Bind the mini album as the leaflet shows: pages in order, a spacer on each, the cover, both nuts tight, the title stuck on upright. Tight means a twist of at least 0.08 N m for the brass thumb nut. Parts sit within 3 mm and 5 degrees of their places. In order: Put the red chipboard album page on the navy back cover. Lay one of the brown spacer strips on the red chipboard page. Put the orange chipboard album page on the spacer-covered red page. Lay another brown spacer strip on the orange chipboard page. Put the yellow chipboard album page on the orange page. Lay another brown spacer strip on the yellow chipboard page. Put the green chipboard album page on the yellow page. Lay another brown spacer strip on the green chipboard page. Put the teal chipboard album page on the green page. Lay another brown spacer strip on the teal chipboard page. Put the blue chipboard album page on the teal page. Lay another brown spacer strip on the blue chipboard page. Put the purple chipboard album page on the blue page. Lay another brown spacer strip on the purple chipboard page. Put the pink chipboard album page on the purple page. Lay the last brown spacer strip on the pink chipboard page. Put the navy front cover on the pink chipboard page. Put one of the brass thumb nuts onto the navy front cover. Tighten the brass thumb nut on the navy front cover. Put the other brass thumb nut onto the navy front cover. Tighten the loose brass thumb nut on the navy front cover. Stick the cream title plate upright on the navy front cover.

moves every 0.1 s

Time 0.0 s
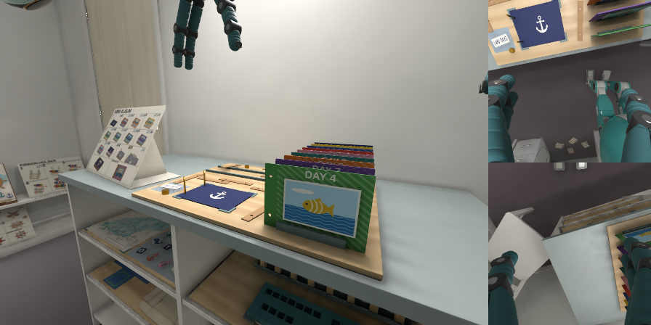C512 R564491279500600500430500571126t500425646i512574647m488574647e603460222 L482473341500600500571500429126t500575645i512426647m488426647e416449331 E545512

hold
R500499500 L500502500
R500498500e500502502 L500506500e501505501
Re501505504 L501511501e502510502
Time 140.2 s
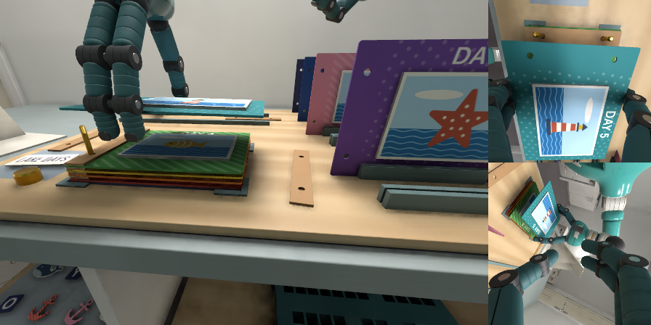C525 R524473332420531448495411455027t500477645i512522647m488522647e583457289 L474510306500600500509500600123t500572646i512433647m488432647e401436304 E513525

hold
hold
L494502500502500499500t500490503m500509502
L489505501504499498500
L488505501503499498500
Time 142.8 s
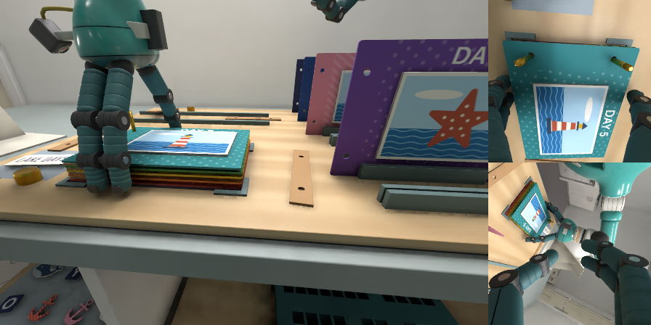C525 R524473332420531448495411456027t500477645i512522647m488522647e583457289 L470521306503600505508495600126t500581642i512422644m488422644e395441303 E513525

hold
hold
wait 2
L500497500
L500492500
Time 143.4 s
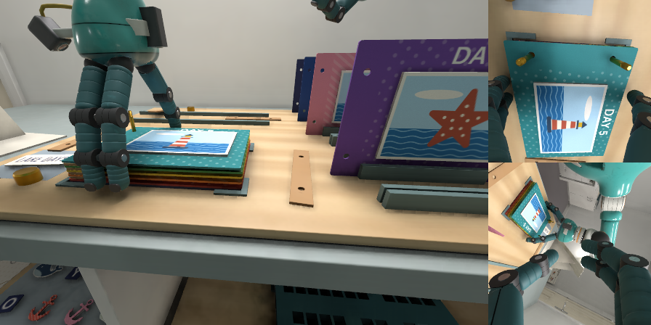C525 R524473332420531448495411456027t500477645i512522647m488522647e583457289 L470520306503600505508495600126t500580642i512421644m488421644e395441302 E513525

L500481500
L500467500e496484491
L501462500e496482490
L501469499e496486492
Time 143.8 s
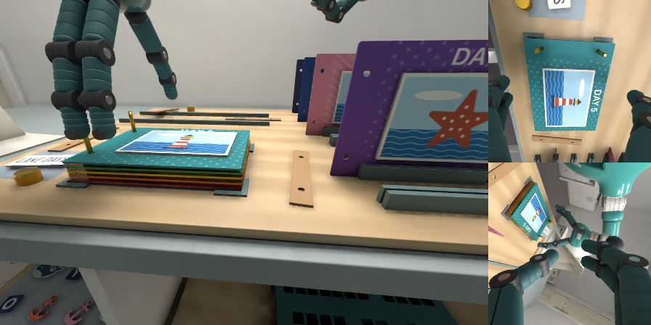C525 R524473332420531448495411456027t500477645i512522647m488522647e583457289 L470507306503600505508494600126t500580642i512421644m488421644e394436299 E513525

L500481500
L500492500
L500499500
hold
hold
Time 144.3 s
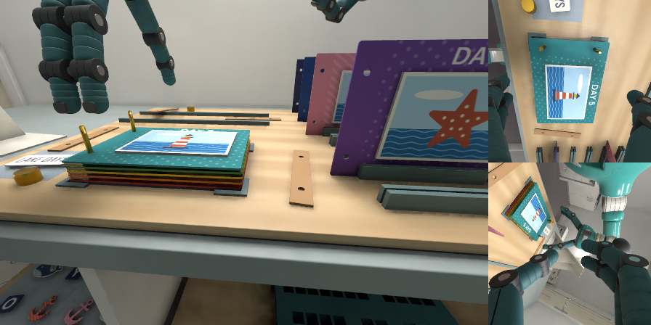C525 R524473332420531448495411456027t500477645i512522647m488522647e583457289 L470504306503600505508494600126t500580642i512421644m488421644e394434298 E513525

R507500502504500499500 L502500499500504500500t500491503i500508503m500509503
R514500505509500499500 L504500499500508500500t500487503i500512503m500512503
R522500508514500498500 L506500498500513500500
R527501510517499498500 L508500498500517501500t500496501i500511501m500512501
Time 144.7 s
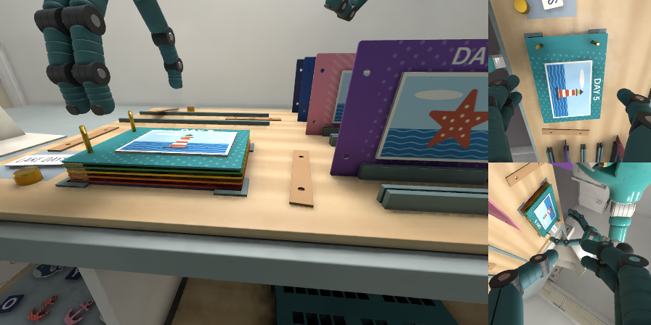C525 R531473334421540453493419442027t500477645i512522647m488522647e585455288 L472504306503600505523495597119t500568645i512432647m488432647e395434299 E513525

R530500511518499498500 L509500497500519501500i500512500m500512500
R530501511518499497500 L509500497499519501500t500495500i500512500m500512500
R531501511519499497500 L508500497500518500500t500490500i500512500m500511500
R530501510519499497500 L509500497500518500500t500490500i500512500m500512500
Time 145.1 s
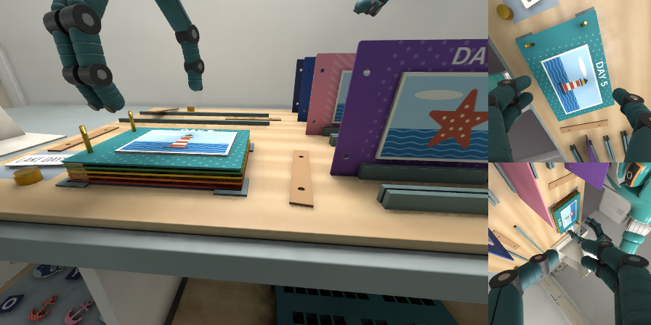C525 R545474339423554466491438422027t500477645i512522647m488522647e589451286 L475504304503600504549495587097t500561646i512447647m488447647e398434302 E513525

R530500510519499498500 L509500497500519501500t500491500i500512500m500512500
R530500511518499498500 L509500497500519501500t500492500i500512500m500512500e510497505
R530501511518499497500 L509500497500518500500t500492500i500512500m500512500
R530501511519499497500 L509500497500518500500t500491500i500512500m500512500
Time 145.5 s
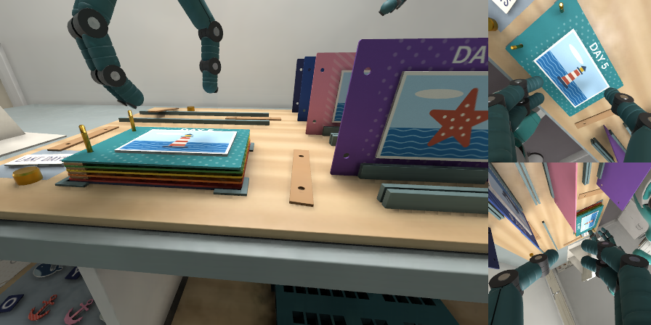C525 R558474344426565481491462408027t500477645i512522647m488522647e594449283 L479504303503600502571496570072t500551646i512462647m488462647e402433304 E513525

R530502510519499498500 L509500497500519501500t500490500i500512500m500512500
R531506511518499498500 L509500498500519501500t500490500i500512500m500512500
R533515512517500498500 L509500498500518501500t500490500i500512500m500512500
R533524512516500498500 L508500497500518500500t500489500i500512500m500512500
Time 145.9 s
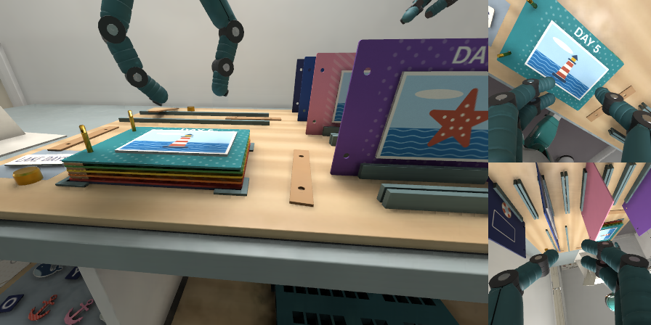C525 R572479350428570499490489401027t500477645i512522647m488522647e601449278 L483504302502600502588497547046t500539646i512476647m488476647e407434307 E513525

R528525509513499498500 L509500497499519500500t500488500i500505500m500505500
R519519507509500499500 L509500497500519501500t500488500i500505500m500505500e511498505
R510510504505500499500 L509500497500519501500t500487500e512496504
L509499497500518500500t500494500i500501500m500501500e511500504
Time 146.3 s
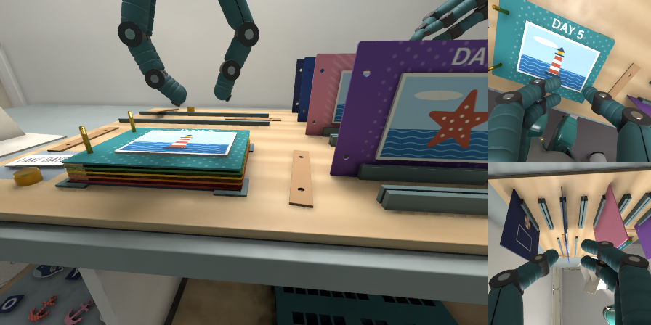C525 R579486352430571506491500400027t500477645i512522647m488522647e605453276 L487504300501600500598499520025t500524646i512482647m488482647e411434309 E513525

L509500497500518500500t500497499i500504499m500504499e510503505
L509500497500519501500t500496500i500501500m500501500e511501505
L509500497500519501500t500497499i500502499m500502499
L509500497500518501500t500494499i500503499m500504499
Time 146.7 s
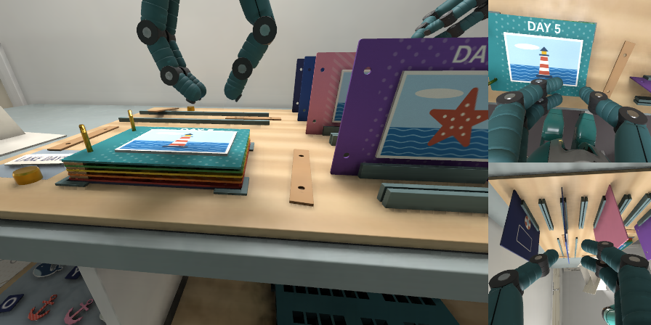C525 R579486352430571506491500400027t500477645i512522647m488522647e605453276 L491504299500600500600500492019t500520645i512484646m488484646e416434311 E513525

R500500500 L512500496500517500500t500499500i500501500m500500499
L517500494500515500500t500497500i500502500m500501500
L530500491500509500500t500500501i500498501m500497501
L540500487500504500500m500498501e546496507
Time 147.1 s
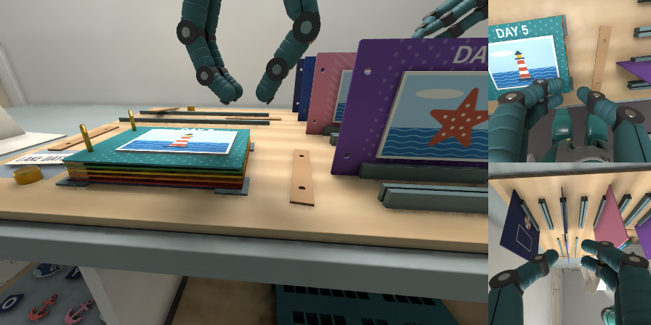C525 R579486352430571506491500400027t500477645i512522647m488522647e605453276 L501504296500600500597500474016t500518645i512485646m488484646e426435314 E513525

L538499487e542495504
L528499490e530498502
L514500495e516501501
Le504499500
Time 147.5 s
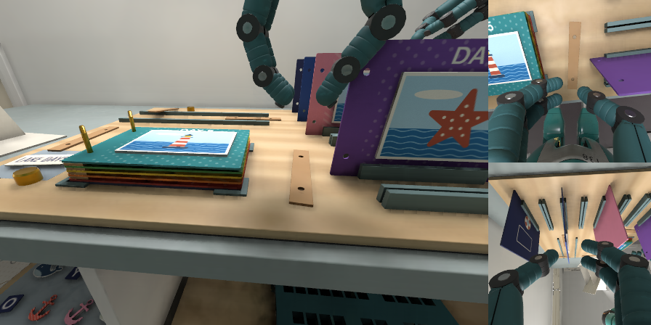C525 R579486352430571506491500400027t500477645i512522647m488522647e605453276 L511504292500600500597500474018t500518646i512484647m488484647e440434315 E513525

hold
hold
R497504502 L500509499
R492509504 L501518498500499500500
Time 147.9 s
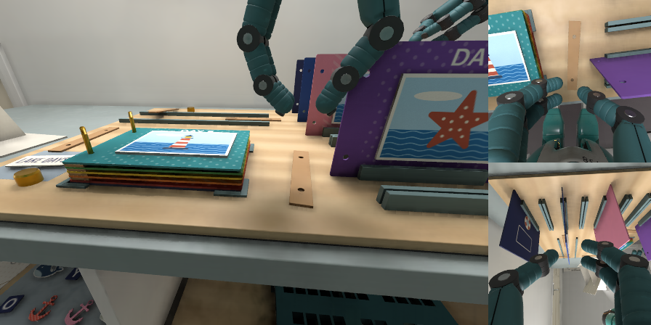C525 R578487353430571506491500400027t500477645i512522647m488522647e605453276 L511506292500600500597500474018t500518646i512484647m488483647e440435316 E513525

R486514506500500501500 L502529497
R483517506 L503536497500498500500
R482519504 L502534498
R483518502 L501526499
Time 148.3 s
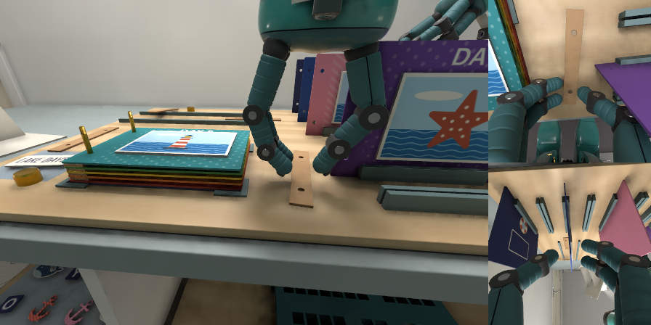C525 R571495355429570506491500400027t500477645i512522647m488522647e604457277 L512520291500600500597500476018t500518646i512484647m488483647e444443318 E513525

R486513501 L500515499e503504501
R491509501e500500500 L500507499e502501500
R496504500 L500502500
hold
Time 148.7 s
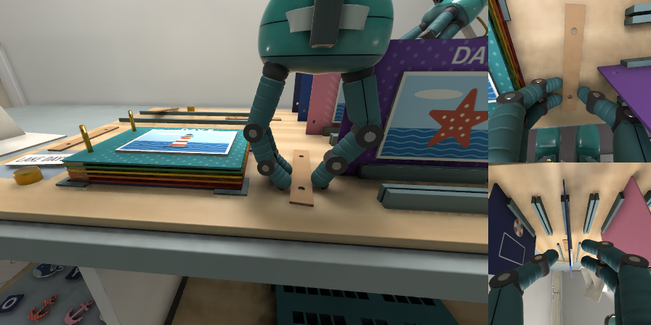C525 R567497355429570506491500400027t500477645i512522647m488522647e605457277 L512523291500600500597500476018t500518646i512483647m488483647e445444318 E513525

hold
hold
hold
Rt500504501i500494500m500495500 Lt500495500i500505500m500505500
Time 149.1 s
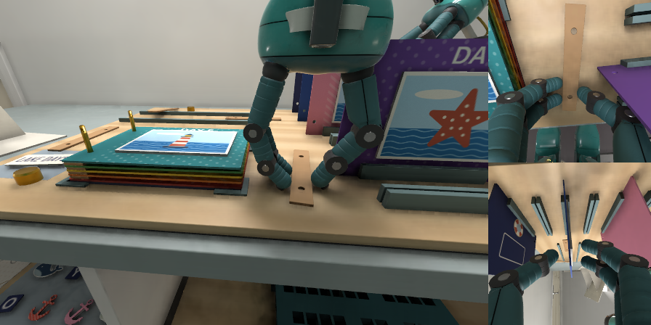C525 R567498355429570507491500400027t500478645i512522647m488522647e605458277 L512523291500600500597500476017t500518646i512483647m488484647e445444318 E513525

hold
Rt500505500i500494500m500495500 Lt500494500m500505500
Rt500506500i500494500m500495500 Lt500494500i500506500m500505500
Rt500506500i500494500m500495500 Lt500494500i500506500m500505500
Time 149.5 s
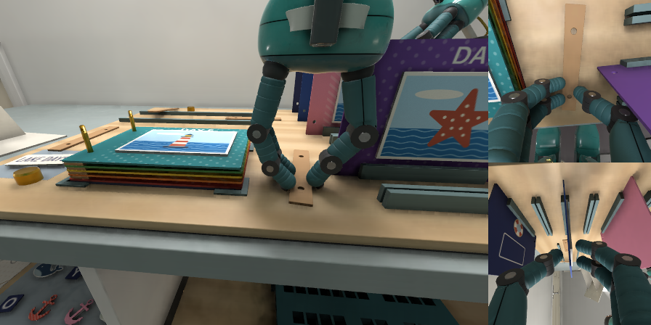C525 R568498355429570506491500400014t500484646i512515647m488515647e605458277 L512522291500600500597500476009t500513646i512487647m488487647e445444318 E513525

Rt500506500i500494500m500495500 Lt500493499i500503499m500506499
Rt500506500i500494500m500495500 Lt500493499i500501499m500507499
Rt500506500i500494500m500495500 Lm500508499
Rt500506500i500494500m500494500 Lt500498499i500501500m500503499
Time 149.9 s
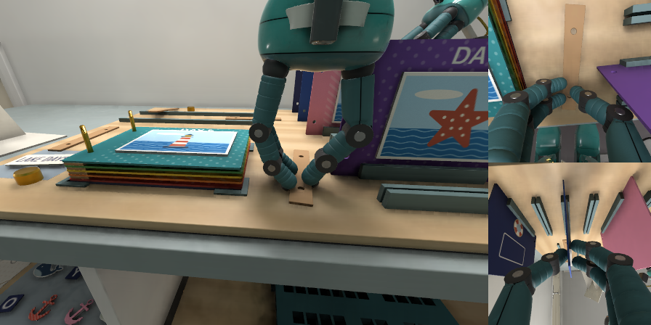C525 R568497355429570507491500400002t500490646i512509648m488509647e605458277 L512522291500600500597500476003t500509646i512489647m488488648e444444318 E513525

Rt500500499i500499499m500494499 Lt500495497i500504499m500506497
Rt500506497i500493497m500496498 Lt500493497i500505499m500507497
Rt500517491i500486493m500491495 Li500504498
Rt500526485i500479489m500485491
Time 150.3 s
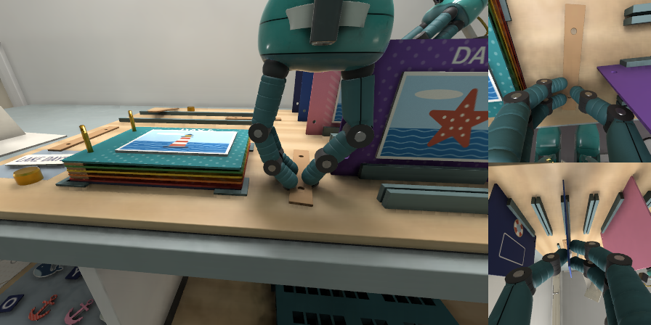C525 R568498355429570506491500400000t500492645i512508647m488506646e605458277 L512522291500600500597500476003t500509646i512489647m488489647e445444318 E513525

Rt500527483i500477488m500482490
R500498501t500526484 L499502500
R500493501m500483491 L499501500
R500483501 L499494500
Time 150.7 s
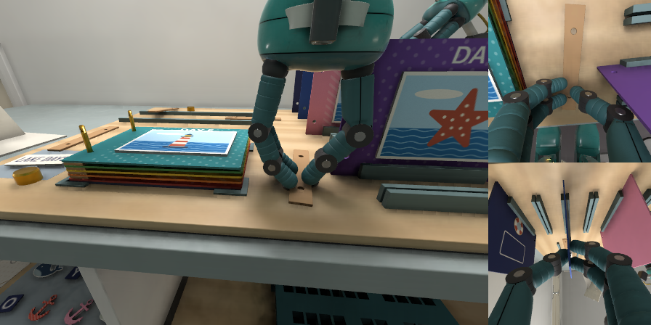C525 R567496355429570506491500400000t500493645i512508647m488506646e604457277 L512522290500600500597500476003t500509646i512489646m488489647e444444318 E513525

R500470501500500499500 L499484500
R500460500 L500471500
R499455500 L499461501
R500453500 L492463505
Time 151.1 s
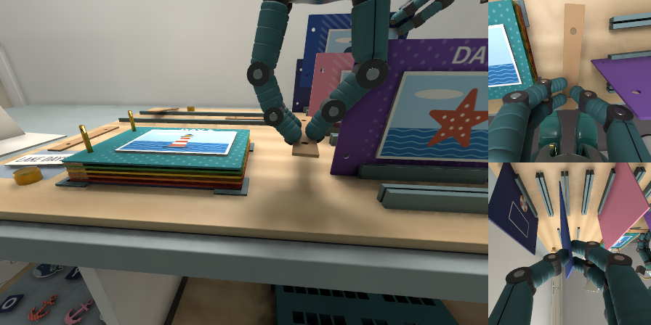C525 R567478355430571506491500400000t500493645i512508647m488506646e601450278 L511509291500600500597500476003t500509646i512489646m488489647e442438317 E513525

R500452501 L481474511e474485494
R499458501 L475486514
R498469500 L477495513
R500482500 L485499509
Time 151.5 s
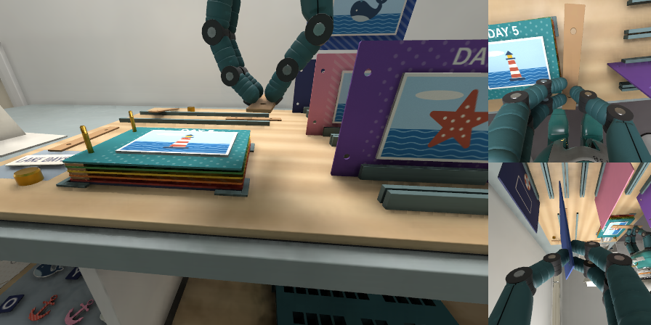C525 R567462355430571506491500400000t500493645i512508647m488506646e593441282 L502503296500600500597500476003t500509646i512489646m488489647e430434315 E513525

R501492500 L494500504
hold
hold
B500500501
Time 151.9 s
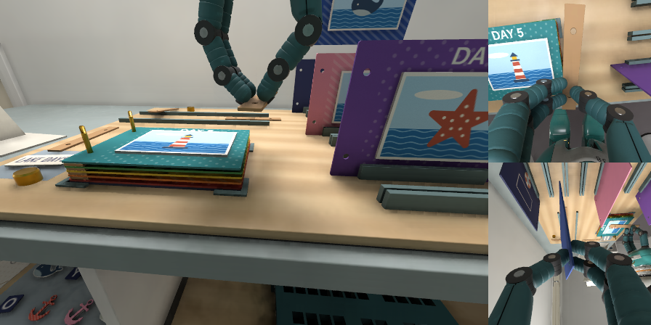C525 R567461355430571506491500400000t500493645i512508647m488506646e591440282 L501503297500600500597500476003t500509646i512489646m488489647e428435314 E513525

B501500511
B502500528
B502500542
B503500546
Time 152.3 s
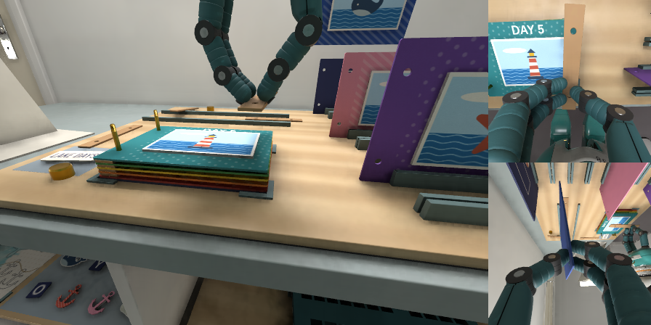C525 R567461355430571506492500400000t500493645i512508647m488506646e592440280 L501503297500600500597500476003t500509646i512489646m488489647e430435315 E513525

B502500537
B501500520
hold
hold
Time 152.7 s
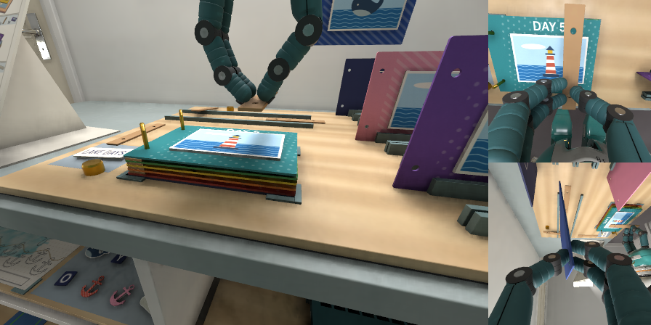C525 R567461355430571506491500400000t500493645i512508647m488506646e590440283 L501503297500600500597500476003t500509646i512489646m488489647e428435314 E513525

hold
hold
hold
L492500505
L482500510
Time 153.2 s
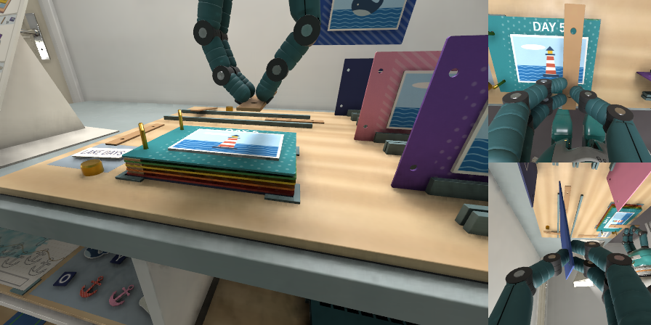C525 R567461355430571506491500400000t500493645i512508647m488506646e591440282 L500503298500600500597500476003t500509646i512489646m488489647e427435314 E513525

Rt500525485i500476487 L470499517
L461499523
L457500525500499500500
L457500525e456504481
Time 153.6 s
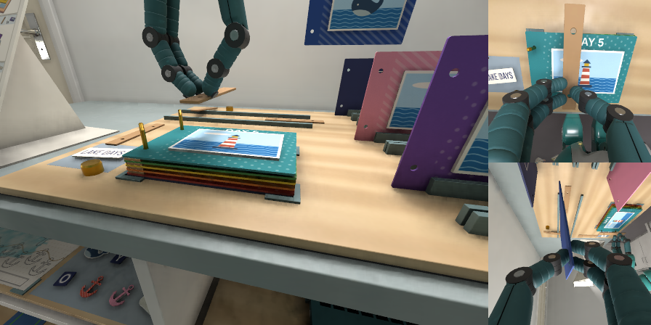C525 R567461355430571506491500400000t500493645i512508647m488506646e591440282 L485503307500600500597500477003t500509646i512489646m488489647e409438309 E513525

L459499524e461503480
L463500522e468503481
L476504514
L489507506
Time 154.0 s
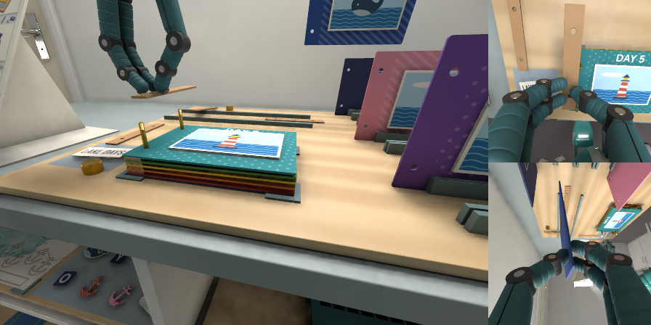C525 R567461355430571506491500400000t500493645i512508647m488506646e591440283 L470503316501600500597499477003t500509646i512489646m488489647e396439302 E513525

L497506502
L499505501
hold
hold
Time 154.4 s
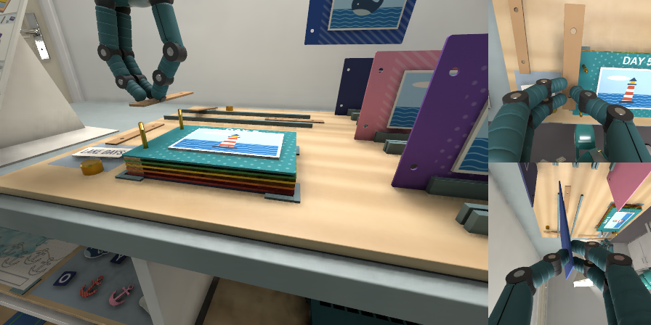C525 R567461355430571506491500400000t500493645i512508647m488506646e591440282 L469506316500600500597500477003t500509646i512489646m488489647e395440302 E513525

hold
L504501485
L507502471500500501500
L507502469499500501500
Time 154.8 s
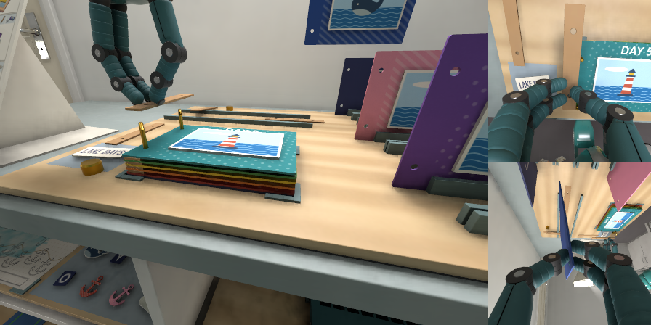C525 R567461355430571506491500400000t500493645i512508647m488506646e591440282 L470506310500600500597500477003t500509646i512489646m488489647e396439302 E513525

L505502475
L503502486
L502503496
L501505500
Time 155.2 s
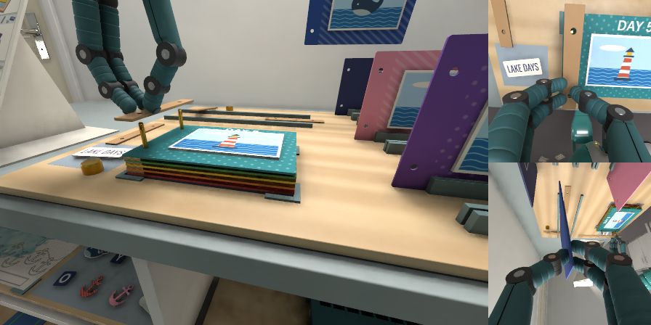C525 R567461355430571506491500400000t500493645i512508647m488506646e591440283 L472507303499600499597501477003t500509646i512489646m488489647e397439303 E513525

L500506500
L499508500
L499509500
hold
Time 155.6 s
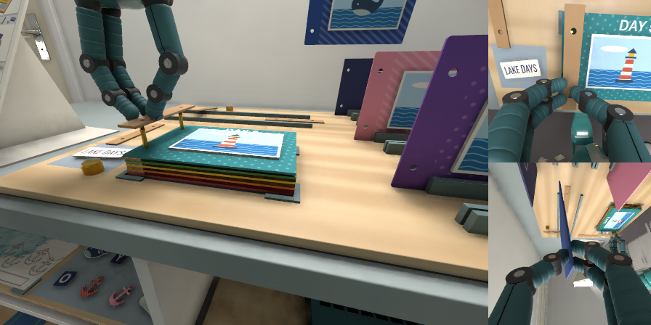C525 R567461355430571506491500400000t500493645i512508647m488506646e591440283 L472509304499600499597500477003t500509646i512489646m488489647e397440304 E513525

hold
L499507500
L499505500
L499502500
L499499500
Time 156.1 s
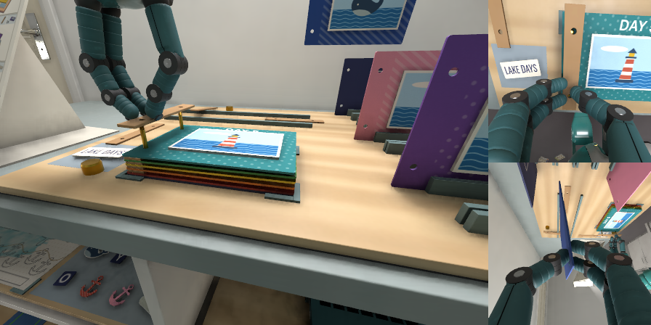C525 R567461355430571506491500400000t500493645i512508647m488506646e591440283 L472509303499600499597500477003t500509646i512489646m488489647e397440304 E513525

L499498500
Le500494498
hold
hold
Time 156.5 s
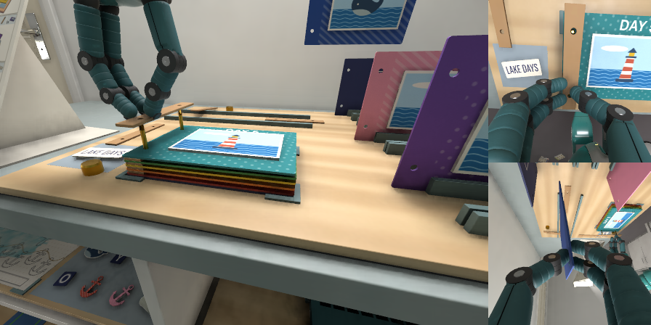C525 R567461355430571506491500400000t500493645i512508647m488506646e591440282 L472508303499600499597501477003t500509646i512489646m488489647e397439303 E513525

hold
L500499500
hold
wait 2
L500501500
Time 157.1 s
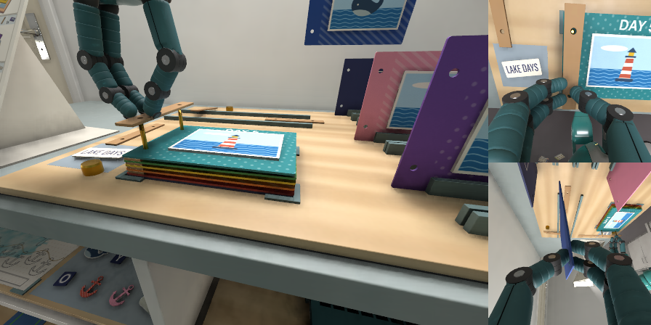C525 R567461355430571506491500400000t500493645i512508647m488506646e591440282 L472508303499600499597500477003t500509646i512489646m488489647e397439303 E513525

Ri500475486m500484492 L499501500
L499502500
L500503500
L500504500
